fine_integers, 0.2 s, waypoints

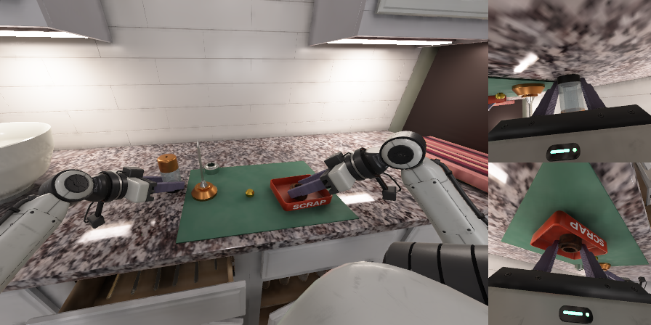R 309 -480 30, 70 3 -71, -3 100 0, 54. L 619 -238 20, 25 -83 -50, 96 29 0, 52. Base. Head -46 29. Camera 133 -65 351, 61 -63 -48, -72 -70 0
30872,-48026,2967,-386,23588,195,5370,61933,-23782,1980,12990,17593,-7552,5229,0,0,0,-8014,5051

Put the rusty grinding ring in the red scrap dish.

30904,-48043,2931,-392,23593,200,6870,61934,-23776,1791,12983,17623,-7585,4041,5,-2,0,-8006,5051
